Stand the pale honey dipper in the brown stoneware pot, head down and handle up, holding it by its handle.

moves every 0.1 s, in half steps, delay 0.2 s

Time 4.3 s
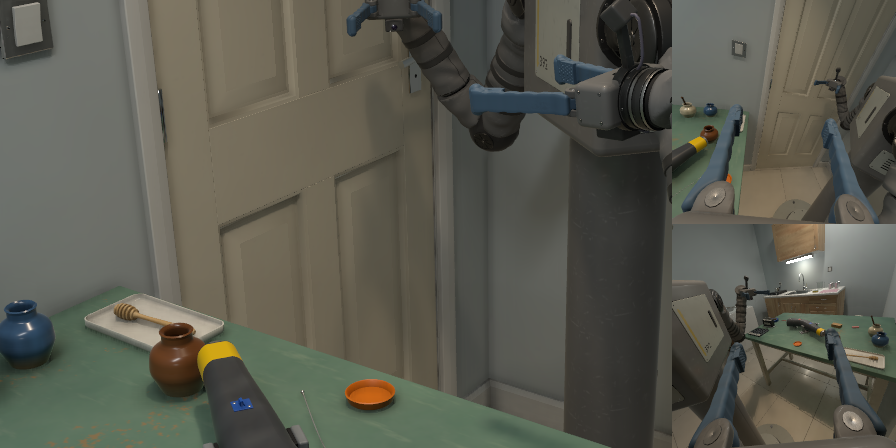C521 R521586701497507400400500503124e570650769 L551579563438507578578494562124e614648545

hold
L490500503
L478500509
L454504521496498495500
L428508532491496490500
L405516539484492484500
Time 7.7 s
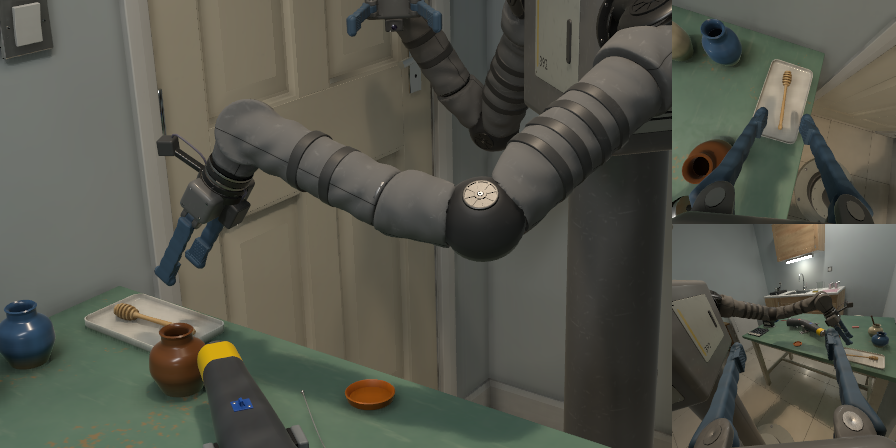C521 R521586701497507400400500503124e570650770 L439653612452583529552500586051e540616551

hold
hold
hold
L496514501500500500481
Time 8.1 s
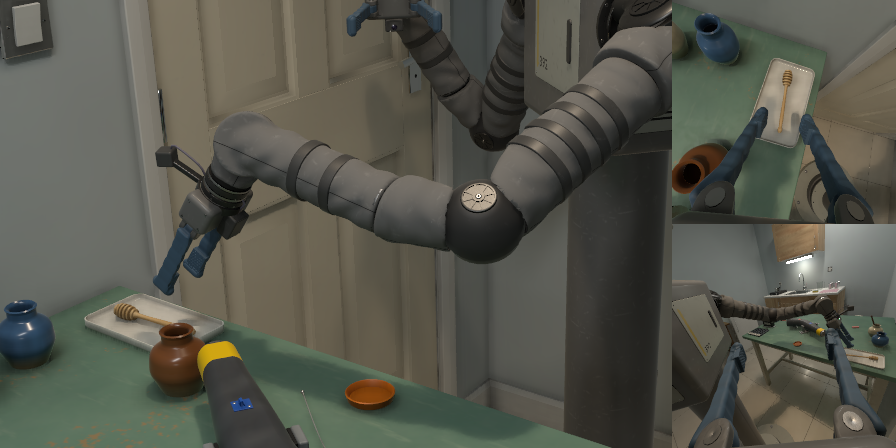C521 R521586701497507400400500503124e570650770 L438656612452583529551500586051e540617552

L491530505
L482554510
L477568514
L475574514
L479570513
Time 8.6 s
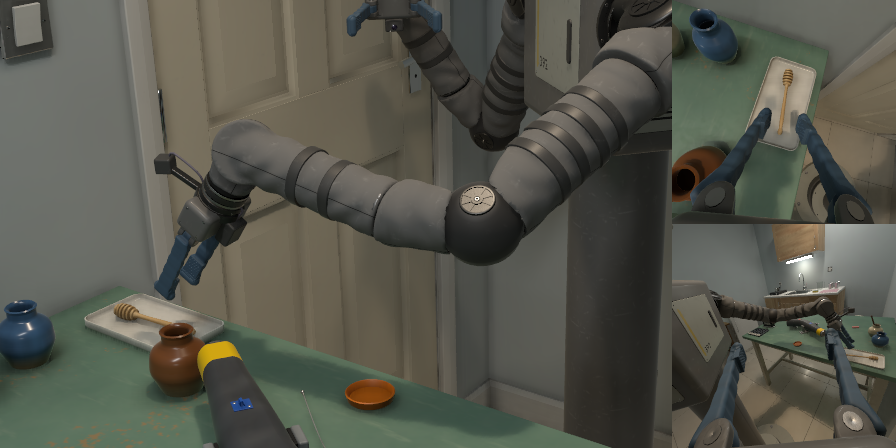C521 R521586701497507400400500503124e570650769 L436660613452583529551500586032e540618554

L486560509
L491548505
L495536504
L498524501
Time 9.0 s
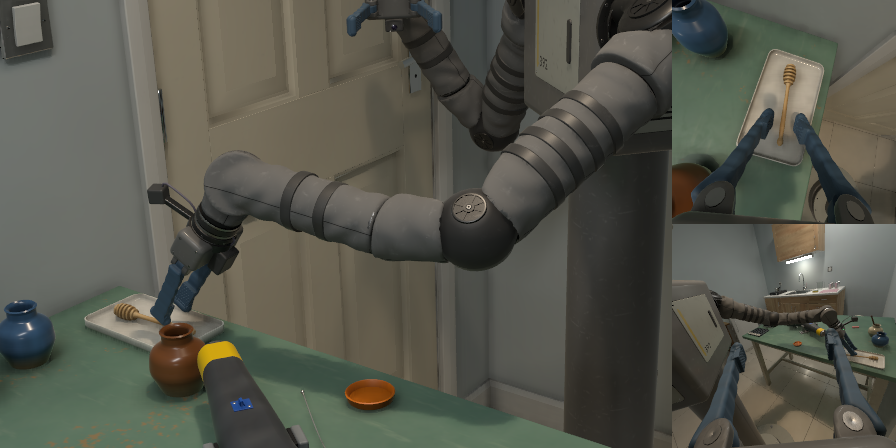C521 R521586701497507400400500503124e570650769 L433671615452583529551499586032e539622559

hold
hold
L500506500500500500500
L500506500500500500490
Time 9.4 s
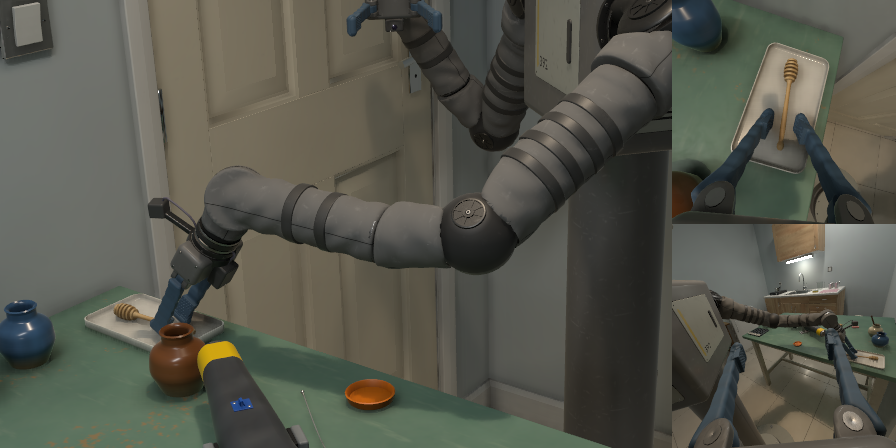C521 R521585701497507400400500503124e570650770 L432675616452583529551500586032e539624561

L500506500500500500490
L500506500500500500490
L502506499500500500490
L501506497500500500478
hold
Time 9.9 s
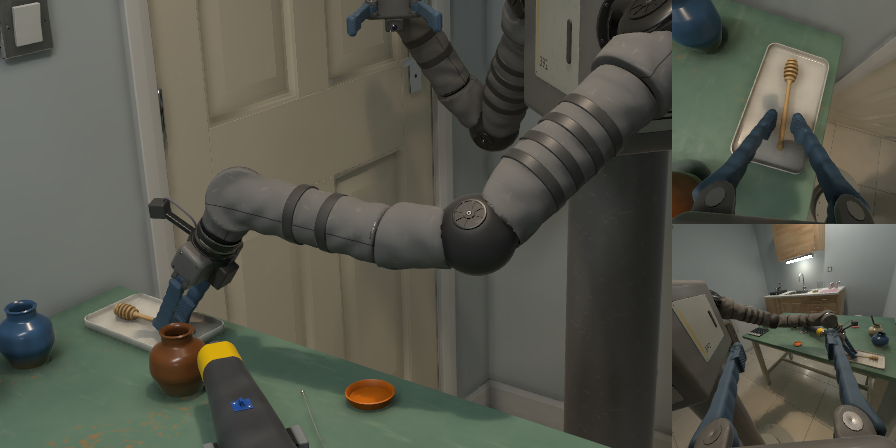C521 R521585701497507400400500503124e570650770 L432675616451582529551500586022e539624561

hold
L499504498
hold
hold
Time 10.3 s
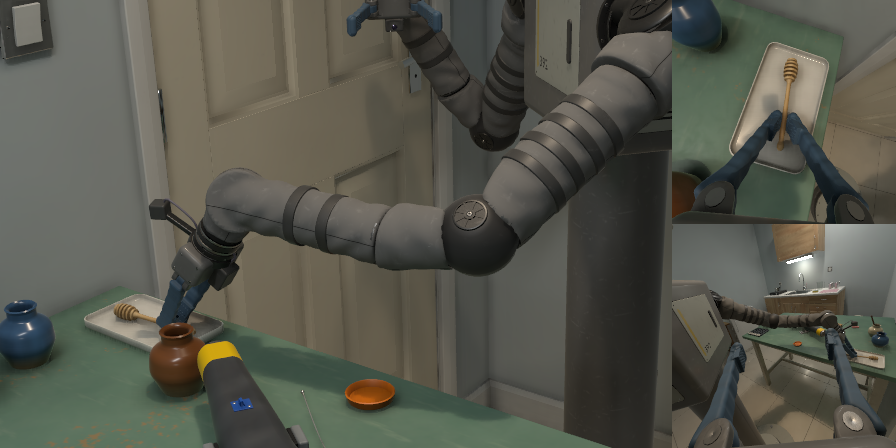C521 R521585701497507400400500503124e570650770 L432676616451582529551500586007e539625561

L500492500
L502478499
L504450499
L505422496497502497500
L511402494487508494500
L516394491477514488500
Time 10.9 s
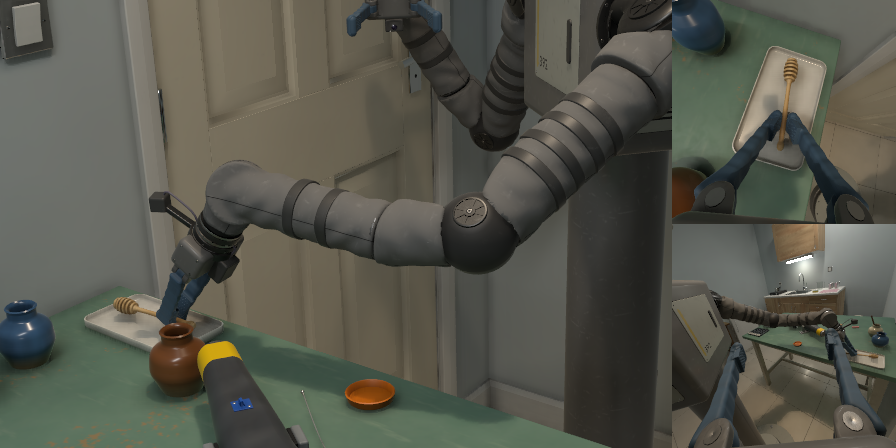C521 R521586701497507400400500503124e570650769 L433672615451582529551500586007e539623560

L521402487467520483500
L523416486462522481500e449386498
L524430484460524479500e451386505
L524438482460524479500
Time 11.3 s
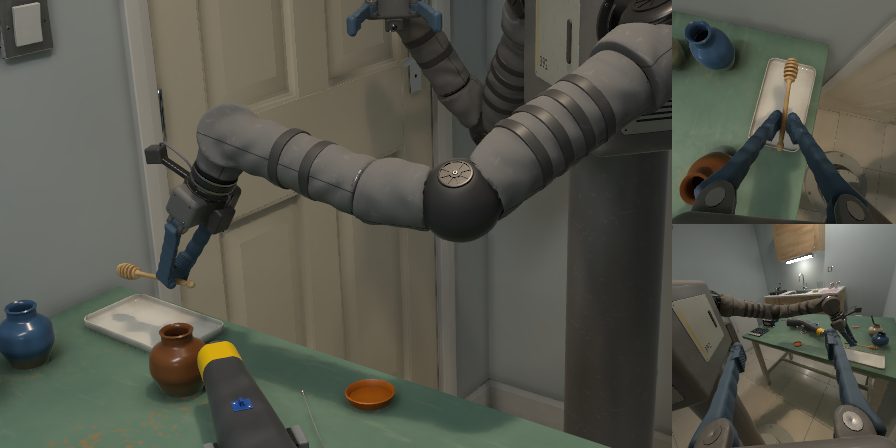C521 R521586701497507400400500503124e570650770 L435656614458588522558508581007e534612556

L525442479460524479500
L524444477460524479500
L526448477460524479500
L526452477460524481500
